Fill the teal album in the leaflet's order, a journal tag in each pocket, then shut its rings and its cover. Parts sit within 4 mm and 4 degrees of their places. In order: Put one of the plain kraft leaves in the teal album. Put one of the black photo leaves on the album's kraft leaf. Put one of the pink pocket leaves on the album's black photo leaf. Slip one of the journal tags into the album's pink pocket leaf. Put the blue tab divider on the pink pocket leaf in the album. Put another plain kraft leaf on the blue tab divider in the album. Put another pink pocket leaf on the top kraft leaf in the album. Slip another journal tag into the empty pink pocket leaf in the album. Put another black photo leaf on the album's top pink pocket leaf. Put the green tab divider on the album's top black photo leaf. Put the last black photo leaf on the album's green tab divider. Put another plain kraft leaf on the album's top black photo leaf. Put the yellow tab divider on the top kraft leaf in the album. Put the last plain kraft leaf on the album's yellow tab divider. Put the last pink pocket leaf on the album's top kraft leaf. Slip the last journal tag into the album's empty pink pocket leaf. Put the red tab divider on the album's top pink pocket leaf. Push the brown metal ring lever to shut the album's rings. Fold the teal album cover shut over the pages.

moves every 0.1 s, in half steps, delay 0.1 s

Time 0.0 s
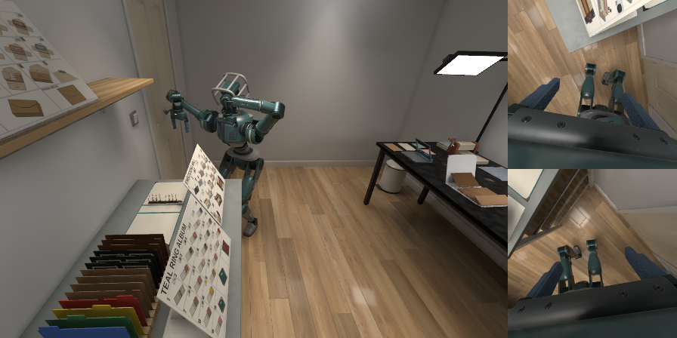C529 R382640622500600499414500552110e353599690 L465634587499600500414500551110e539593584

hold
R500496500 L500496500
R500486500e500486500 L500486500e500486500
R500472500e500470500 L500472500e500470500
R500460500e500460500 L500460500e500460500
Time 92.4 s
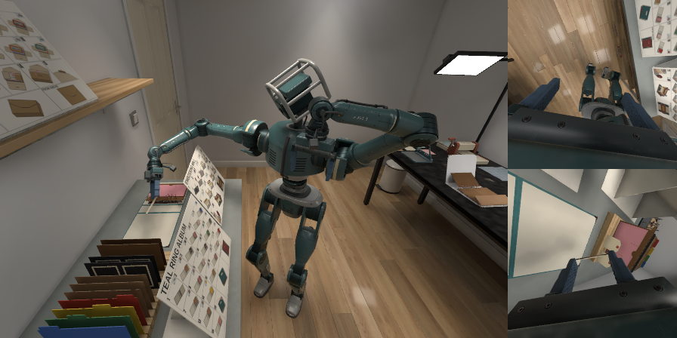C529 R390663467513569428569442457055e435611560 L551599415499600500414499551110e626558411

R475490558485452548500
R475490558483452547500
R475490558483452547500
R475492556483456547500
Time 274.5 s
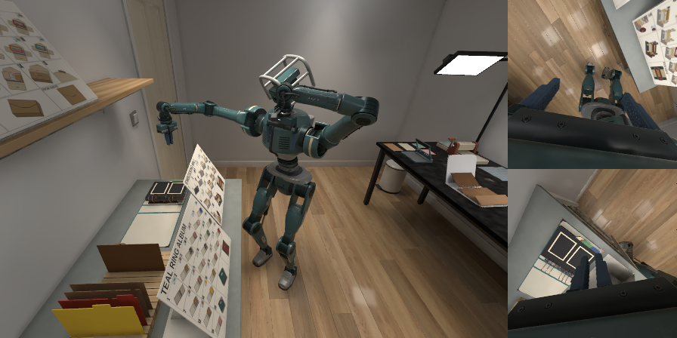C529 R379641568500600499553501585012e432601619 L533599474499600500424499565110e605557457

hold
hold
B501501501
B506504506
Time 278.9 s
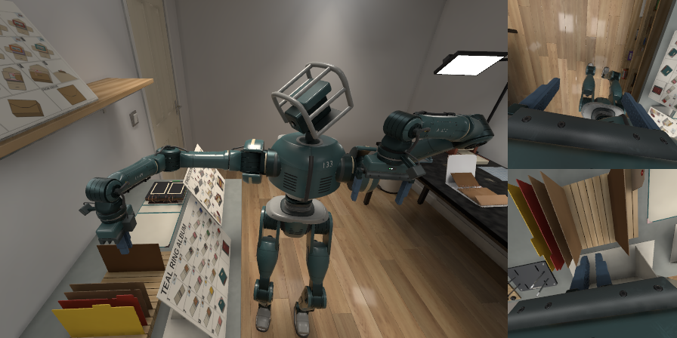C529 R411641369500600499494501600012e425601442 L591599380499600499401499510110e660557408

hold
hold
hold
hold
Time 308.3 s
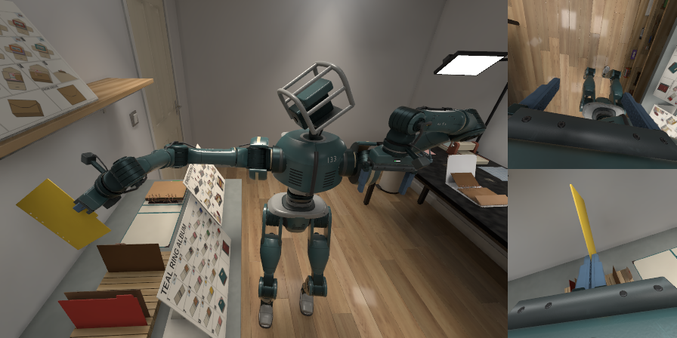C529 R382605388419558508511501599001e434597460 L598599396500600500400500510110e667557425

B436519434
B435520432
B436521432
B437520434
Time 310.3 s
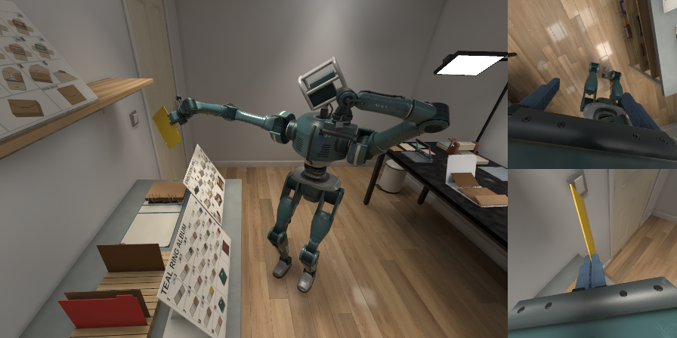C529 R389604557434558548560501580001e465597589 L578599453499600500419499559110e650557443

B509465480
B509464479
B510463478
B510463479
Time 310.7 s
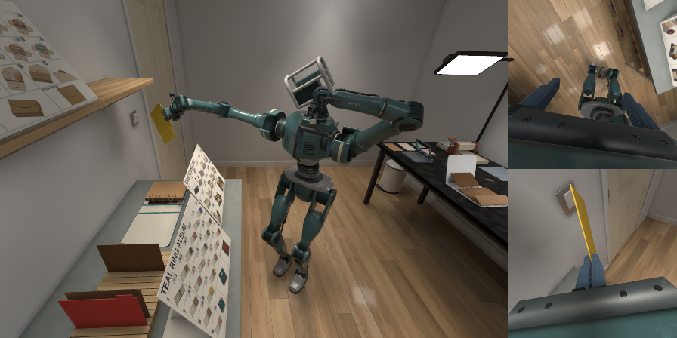C529 R376604576437558552565501576001e454597604 L559599460499600500423499564110e629557446

B510464480
B509466481
B509469482
B508472484
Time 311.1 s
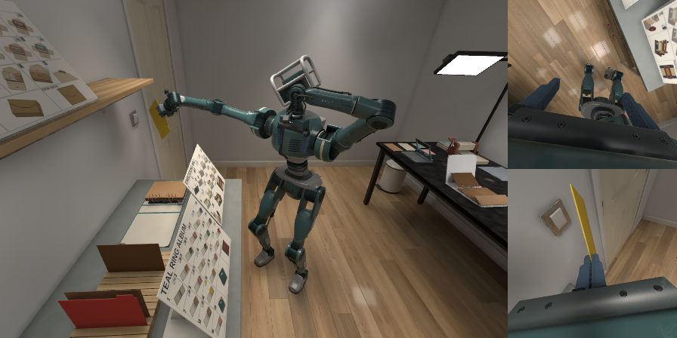C529 R363605595441558556569501572001e444597617 L539599469499600500427500569110e609557449

B507476486
B505480488
B504485491
B503490494
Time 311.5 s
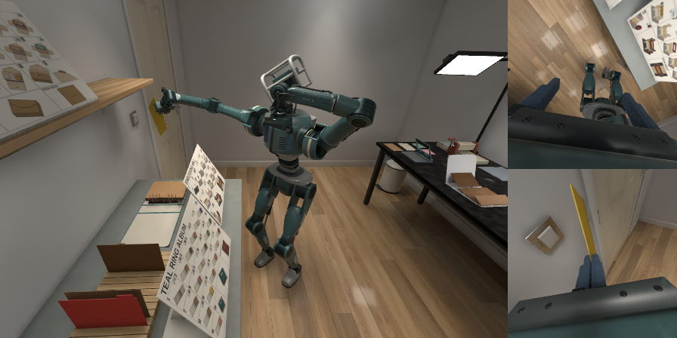C529 R356605608443558558572501569001e438597626 L526599475499600500430500572110e597557452

hold
hold
hold
hold
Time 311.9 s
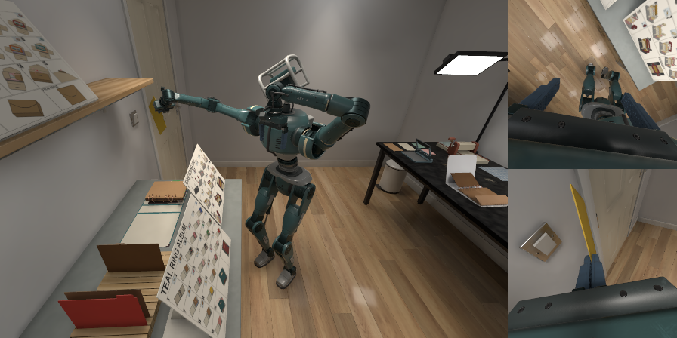C529 R355604610443558559573501568001e437597627 L525599476499600500431500572110e595557453

hold
hold
hold
hold
E510500
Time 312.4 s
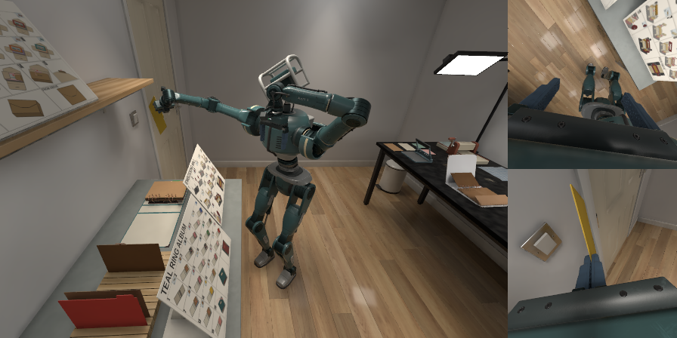C529 R355604610443558559573501568001e437597627 L525599476499600500431499572110e595557453

E535500
E568500
E601500
E625499
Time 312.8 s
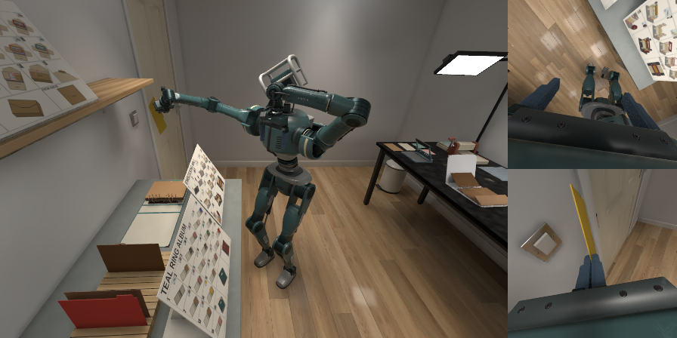C529 R355605610443558559573501568001e437597627 L525599476499600500431499572110e595557453

E636499
E632499
E614499
E584500
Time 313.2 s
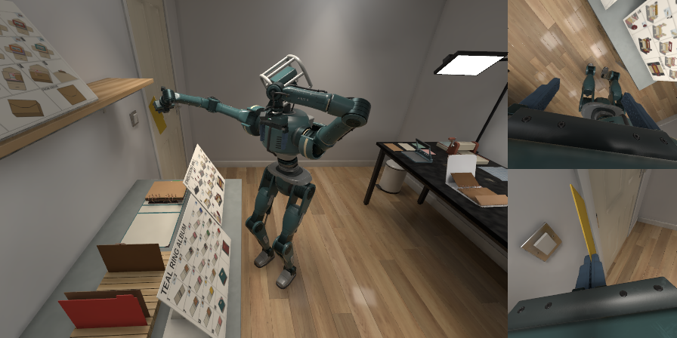C529 R355605610443558559573501568001e437597627 L525599476499600500431499572110e595557453

E549500
hold
hold
hold
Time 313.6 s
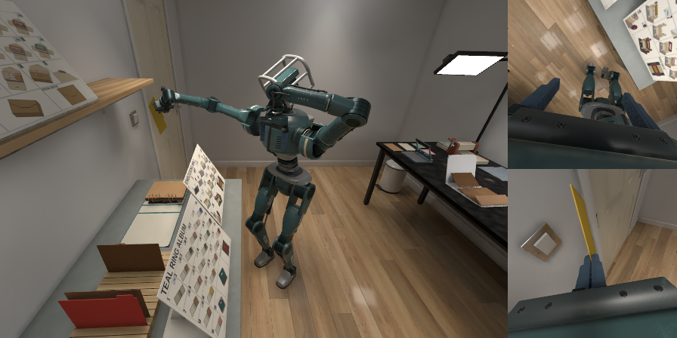C529 R355605610444558559573501568001e437597627 L525599476499600500431499572110e595557453

hold
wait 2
R501506494492502502500
R503514486478506506500
R507526474462512511500
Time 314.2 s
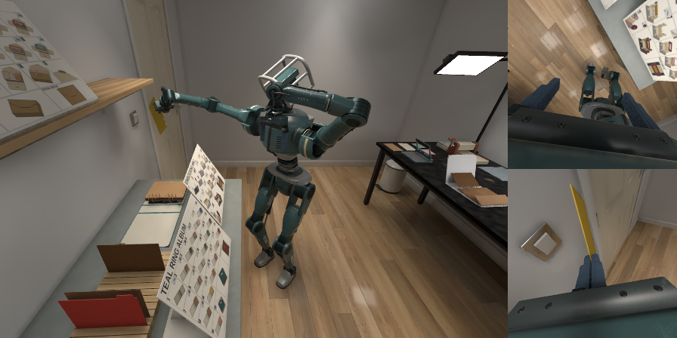C529 R355605609443560557574505568001e437598628 L525599476499600500431499572110e595557453

R510534465449514513500
R512540458442518514500
R513540457439520514500
R514542455437522511500
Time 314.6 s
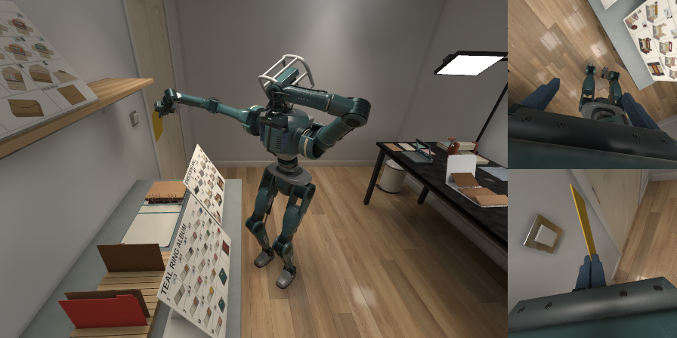C529 R357613601443573538579536550001e439601631 L525599476499600500431499572110e595557453

R514540455435524505500
R514538455437526502500
R514540455438526500500
R514538455438528496500
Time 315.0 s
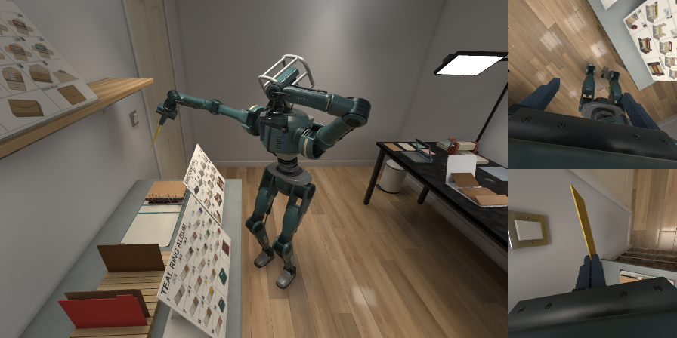C529 R360622591444582511583554514001e441604636 L525599476499600500431499572110e595557453

R515538456440528489500
R515538456440528485500
R515536456441528483500
R515536456443528480500
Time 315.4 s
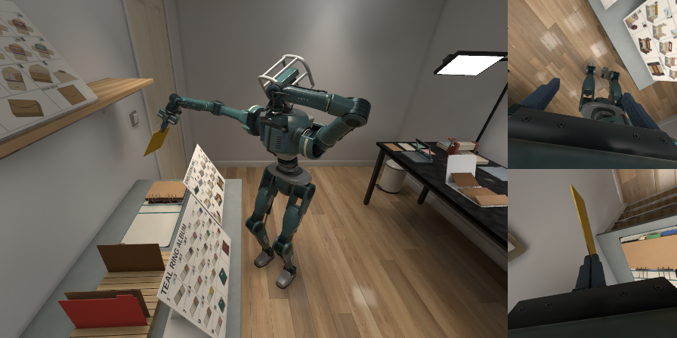C529 R364630582451586483586544473001e444607640 L525599476499600500431499572110e595557453

R518536455443528475500
R518536455445528472500
R517534457448526469500
R517532457450526463500
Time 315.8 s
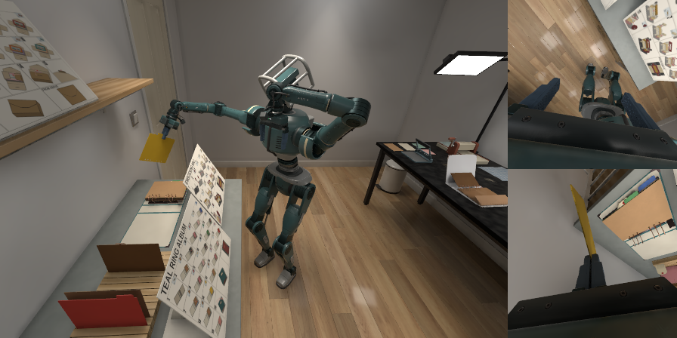C529 R367638572461581457582509443001e446608642 L525599476499600500431499572110e595557453

R517532457451524461500
R517536457453522458500
R518542460453520456500
R519552458455520452500
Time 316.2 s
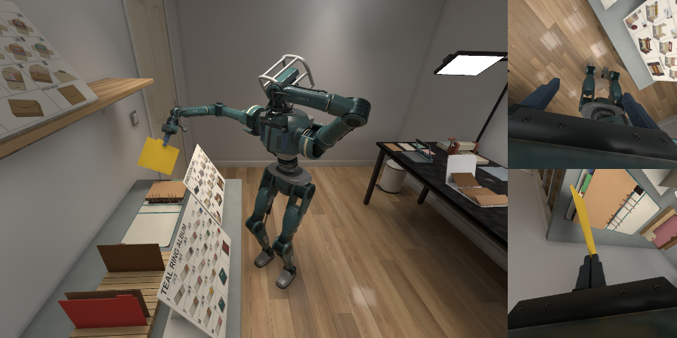C529 R371645563476571434566463435001e446610642 L525599476499600500431499572110e595557453

R519560458459518450500
R519566458463514447500
R518568460464512446500e472516464
R517566461466510447500e470520456
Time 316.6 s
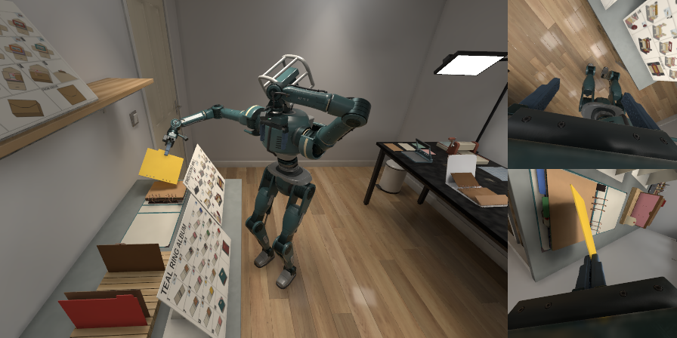C529 R375659554491555417536424446001e442613637 L525599476499600500431499572110e595557453

R517558466469506449500
R513546473477504460500
R508528482485504473500
R505512491
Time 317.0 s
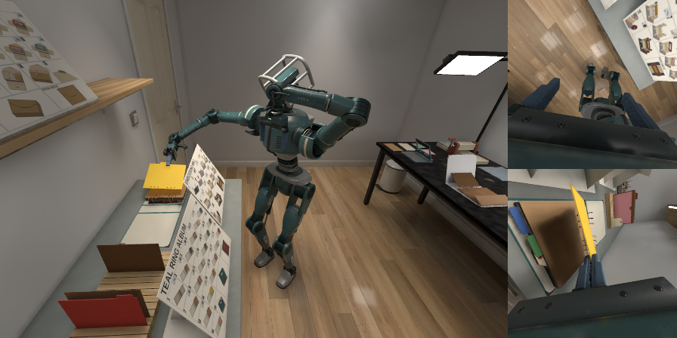C529 R378671547503539408505408461001e437618628 L524599476499600500431499572110e595557453

R501504498
R501500498500500500500
hold
hold
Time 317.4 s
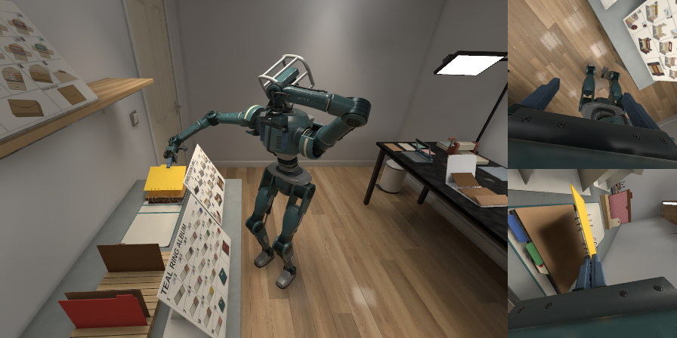C529 R378672546504537407502407463001e437619628 L525599476499600500431499572110e595557453

hold
R500502500
R499508497
R499514493
R499516493
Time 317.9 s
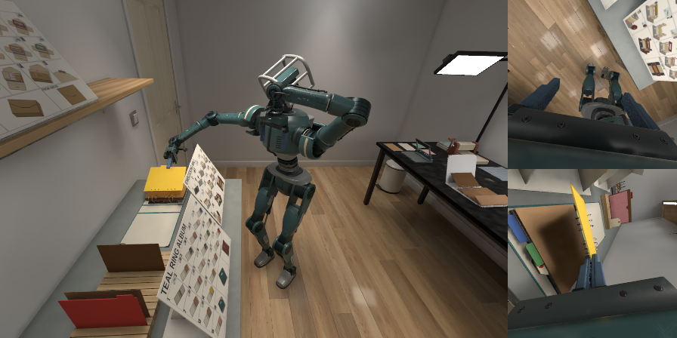C529 R378673546504537407502407463001e437620627 L525599476499600500431499572110e595557453

R500518496499500502500
R500518496
R500516496
R499516497
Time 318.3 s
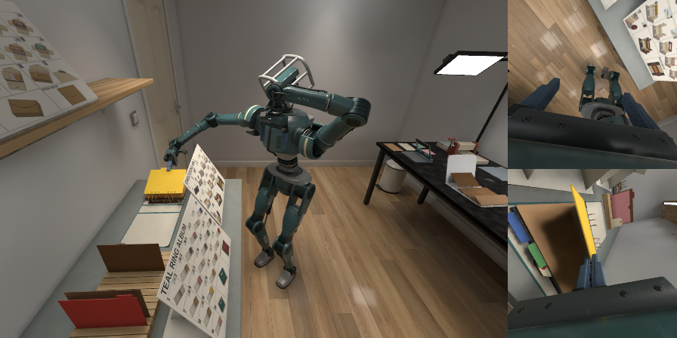C529 R378677545504537407503407463001e436622625 L524599476499600500431499572110e595557453

R499518497
R500520500
R500518500
R499510502
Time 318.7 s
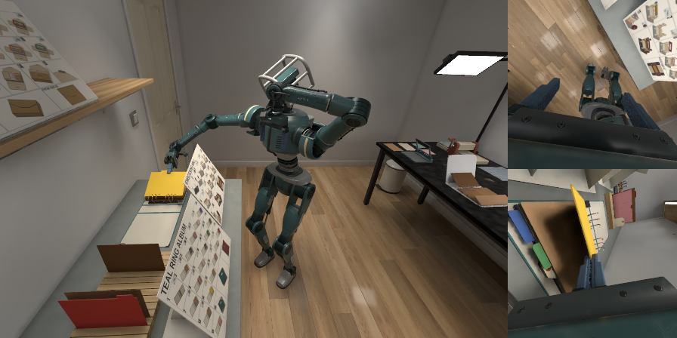C529 R378681544504537407503407463001e436624623 L524599476499600500431499572110e595557453

hold
R502502501
hold
hold
R500500500500500500512
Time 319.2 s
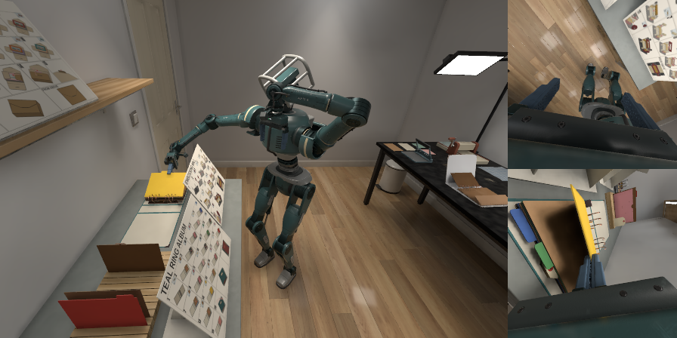C529 R378682544504537407503407463001e436624623 L525599476499600500431499572110e595557453

hold
hold
hold
R500502500
R499508502503500499500
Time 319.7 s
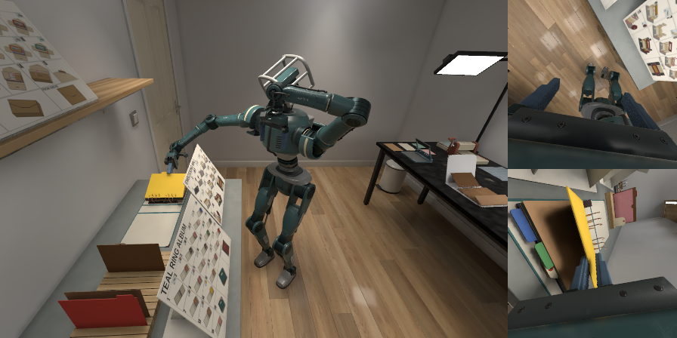C529 R378682544504537407503407463013e436624623 L525599476499600500431499572110e595557453

R500516504507500499500
R501526507509500500500
R500534512511500501500
R499534522512500500500
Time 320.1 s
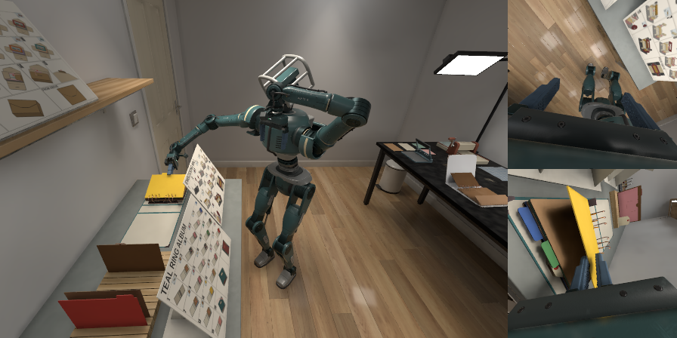C529 R378686546504541409503409459013e435625622 L525599476499600500431499572110e595557453

R496524532509500500500
R498510540
R498498545502500501500
R497482542
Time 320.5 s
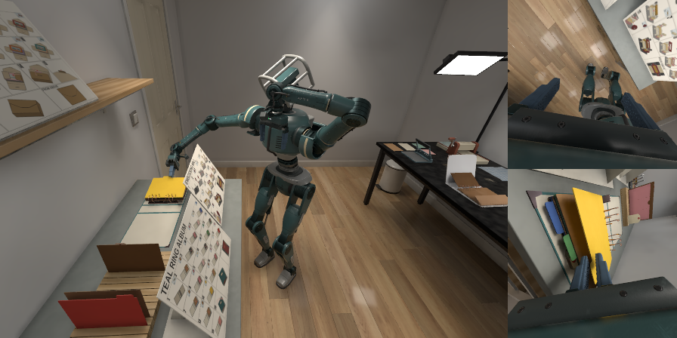C529 R378690553504546411503411454013e436625624 L524599476499600500431499572110e595557453

R499464536
R499444522502498501500
R500430516504496505500
R502428517507490516500
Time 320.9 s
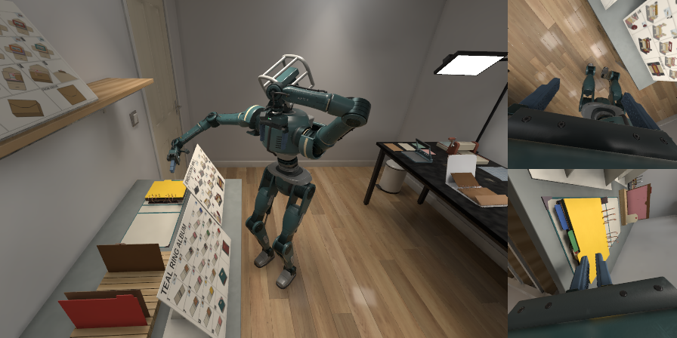C529 R377681559504547412504412453013e439619631 L524599476499600500431499572110e595557453

R503436524512484527500
R501446530518476537500
R502454538521468544500
R503458540523464545500
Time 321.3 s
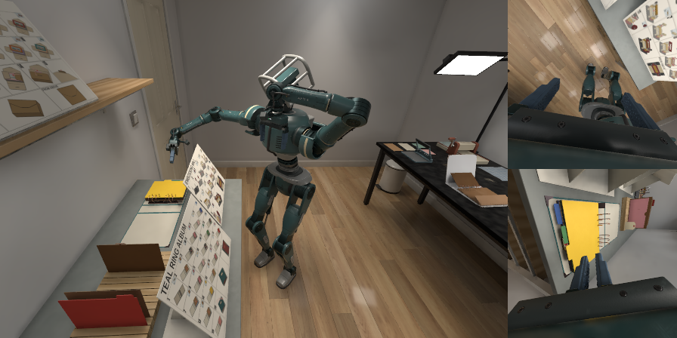C529 R378668565504557418530421446013e443613638 L525599476499600500431499572110e595557453

R503456540525462546500
R503456540525458546500
R502456542524456543500
R502456542524456539500
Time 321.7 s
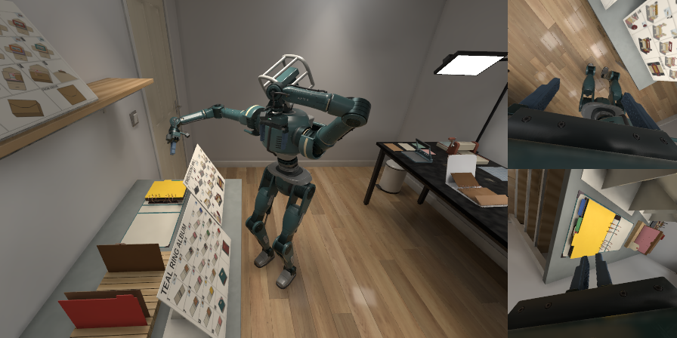C529 R378658574504573431569449449013e446610642 L525599476499600500431499572110e595557453

R502458542524454536500
R504456543525452534500
R504456543526452532500
R504458539523452529500
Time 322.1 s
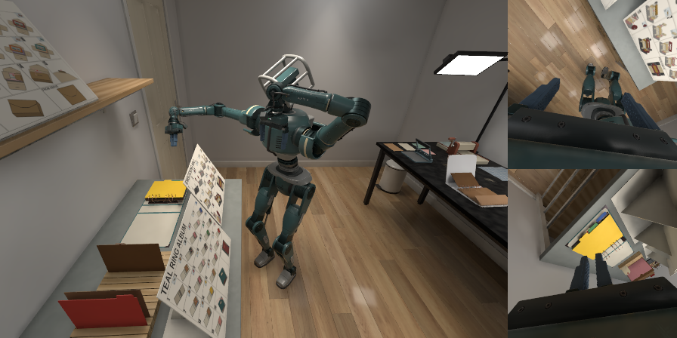C529 R379649583503585447593479471013e446609643 L524599476499600500431500572110e595557453

R501462535523454524500
R501470528517466519500
R501480519510478510500
R501492510506488506500
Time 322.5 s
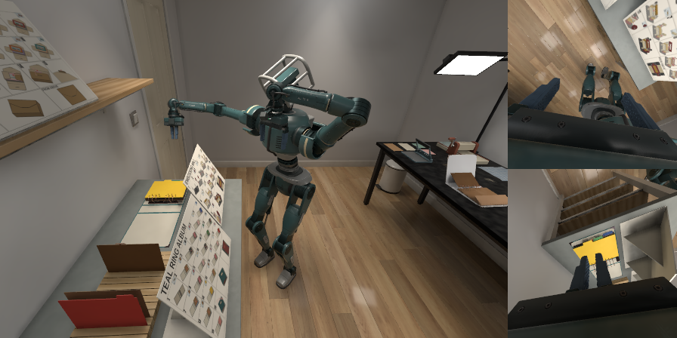C529 R379641590501592460600498498013e446608642 L524599476499600500431499572110e595557453

R499498502
hold
hold
B500501501
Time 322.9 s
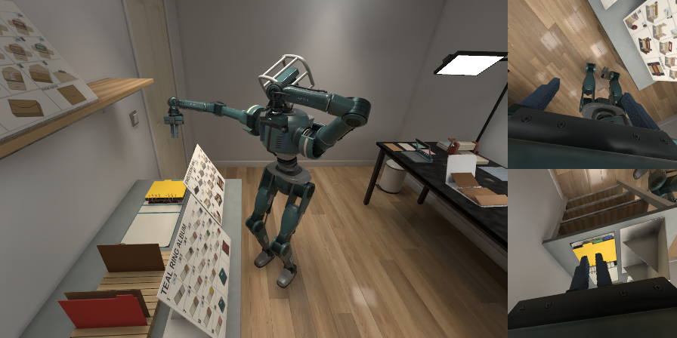C529 R379640591501593462600500502013e446608642 L525599476499600500431499572110e595557453

B505504507
B513510519
B522518533
B529526545
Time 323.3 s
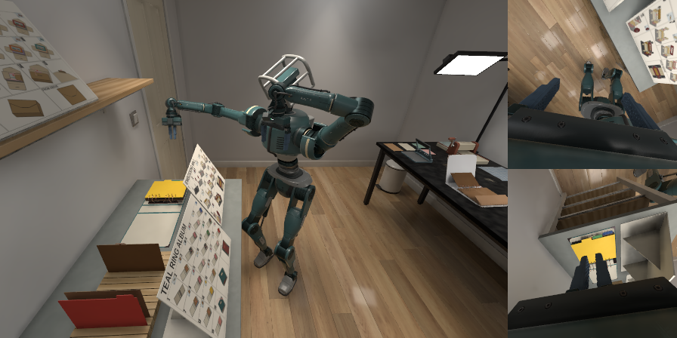C529 R377641576503592462600499507013e441608629 L528598469499600499427500568110e600557449

R501498494 B535531554
B538534560
B539535562
B538535561
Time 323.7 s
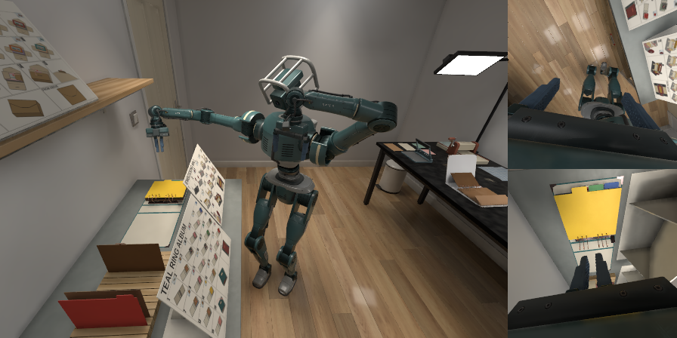C529 R376641523510593463597499524013e429608587 L543599444499600500416500555110e618557437

B536532556
B531527548
B524521538
B516514526
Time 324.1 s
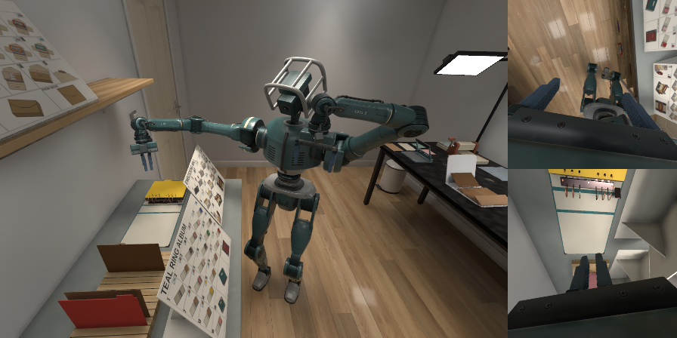C529 R382641478515593466592499538013e425608550 L559599424499600500409499542110e634557430

B508506512
B507503509
B515504519
B529509536
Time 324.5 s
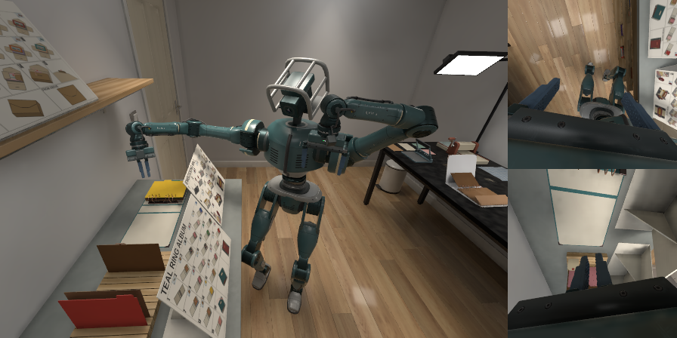C529 R384640467516592465591500542013e424608539 L564598421499600499407500537110e638557428

B541514551
B550518562
B554520567
B554520568
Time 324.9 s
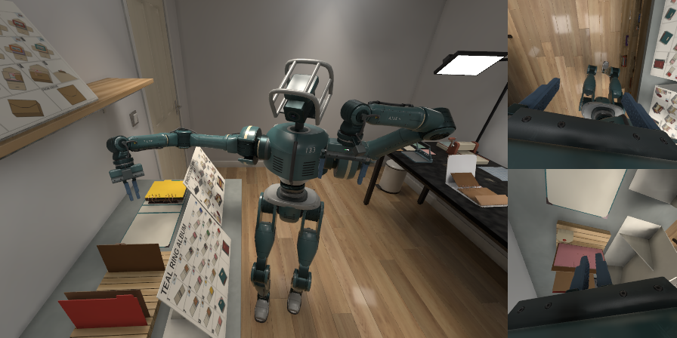C529 R393641415522593469582499557013e420608494 L578599401499600499402500521110e650557422

B551519565
B545517557
B536513545
B523508529
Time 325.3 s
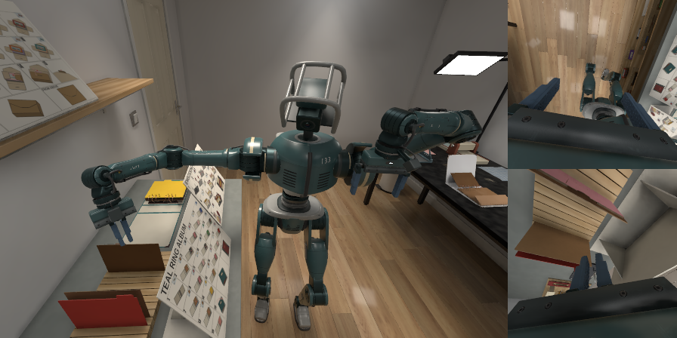C529 R412641367527593474571499571013e424608450 L597599385499600500400499504110e663557419

B510503513
hold
hold
hold
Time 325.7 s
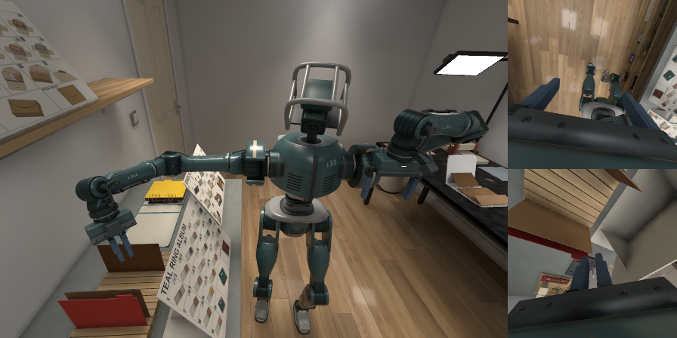C529 R414640362528593474569499572013e425608445 L599598385499600499400499501110e665557418

hold
hold
hold
hold
hold
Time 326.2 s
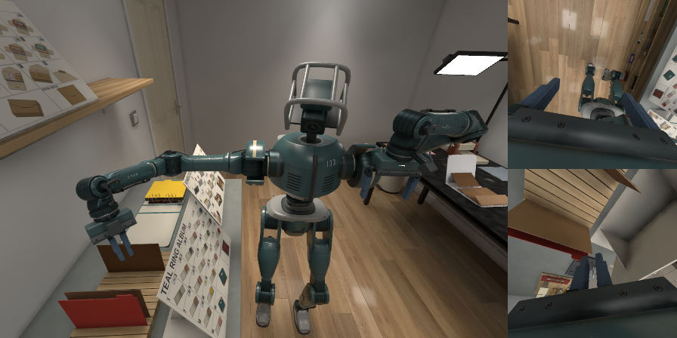C529 R415640362528593474569499572013e425608445 L599599384499600499400499501110e665557418

E499500
E486500
E459500
E425501
E393501
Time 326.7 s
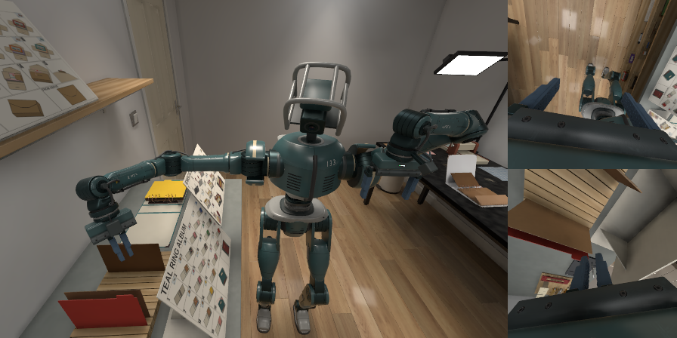C529 R415640362528593474569499572013e425608445 L599599384499600499400499501110e665557418

E372501
E363501
E370501
E391501
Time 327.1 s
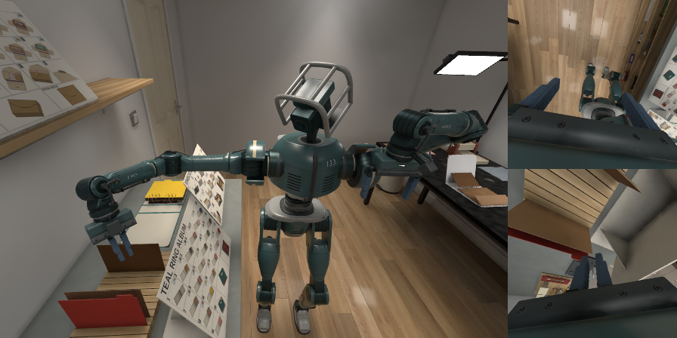C529 R415640362528593474569499572013e425608445 L599599384499600499400499501110e665557418

E422501
hold
hold
hold
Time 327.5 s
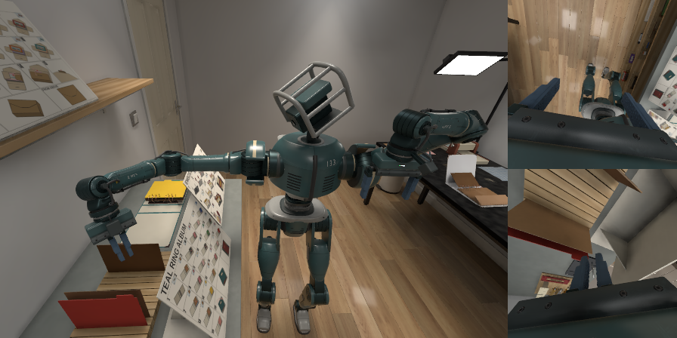C529 R415640362528593474569499572013e425608445 L599599384499600499400499501110e665557418

hold
hold
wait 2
R499500502501492504500
R497502501502480511500
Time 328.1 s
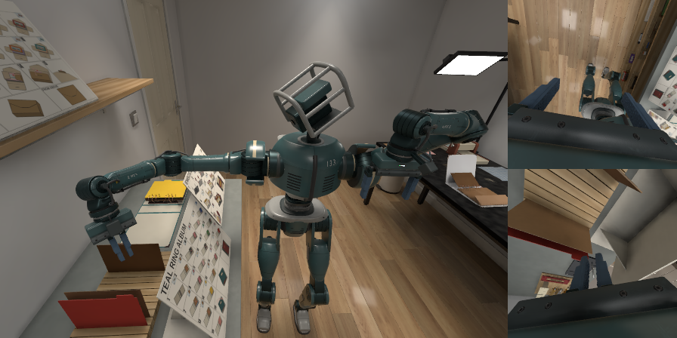C529 R415640362527593474569500573013e425608444 L599599384499600499400499501110e665557418

R497502501504464520500
R497502503504452525500
R496502507507444528500
R494504506509442528500
